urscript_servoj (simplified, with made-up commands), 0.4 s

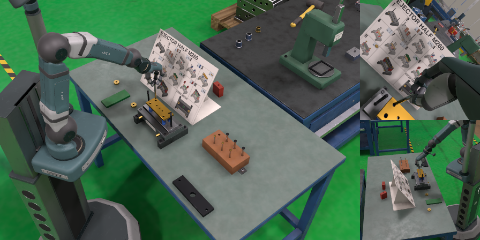R joints -63 3 127 12 0, 262 423 238, 1 1 -100, 46 89 1, 5, tips 14 36 124, 24 55 125, 6 57 125. Torso joints 644. Base. Camera 809 -815 1411, -23 65 -72, 95 32 -1
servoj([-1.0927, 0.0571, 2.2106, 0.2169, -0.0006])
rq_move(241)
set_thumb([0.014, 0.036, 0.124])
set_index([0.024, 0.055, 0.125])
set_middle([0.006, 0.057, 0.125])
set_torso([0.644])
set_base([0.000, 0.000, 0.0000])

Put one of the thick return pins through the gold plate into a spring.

servoj([-1.0929, 0.0771, 2.2234, 0.1839, -0.0003])
rq_move(255)
set_thumb([0.014, 0.040, 0.123])
set_index([0.024, 0.054, 0.124])
set_middle([0.006, 0.055, 0.124])
set_base([0.000, 0.000, -0.0002])
